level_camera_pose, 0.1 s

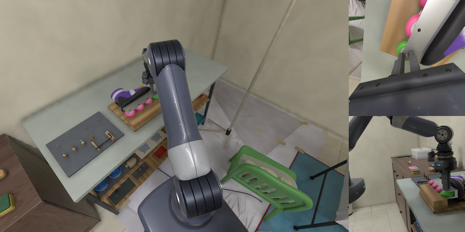R -103 620 686, 0 100 1, -100 0 3, 15. Base. Camera 720, 1 78 63, 100 -1 0
R474655422500600501400500503015 B500500500

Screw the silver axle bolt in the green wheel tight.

hold
